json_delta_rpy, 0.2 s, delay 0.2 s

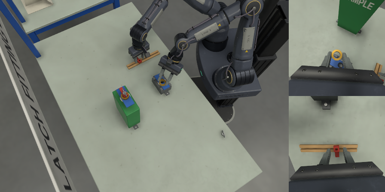R 550 -30 41, 0 0 -100, 87 49 0, 40. L 445 174 127, 38 43 -82, 75 -66 0, 35. Base. Camera 611 711 1158, -5 -41 -91, -99 11 1

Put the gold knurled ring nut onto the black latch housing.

{"left": {"position": {"x": -0.8, "y": -3.9, "z": -11.7}, "rotation": {"roll": 0.2, "pitch": 0.2, "yaw": 0.2}, "grip": 0.23}}
